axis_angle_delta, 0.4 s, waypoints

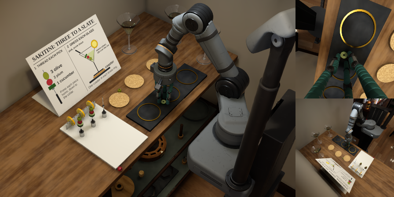R 454 -100 27, -1 0 -100, 50 87 -1, 30. Camera -268 945 1369, 42 -54 -73, -78 -62 1

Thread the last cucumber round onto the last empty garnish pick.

position: 4.3 2.6 4.2; rotation: 0.00 -0.89 0.46 0.1; gripper: 2.4
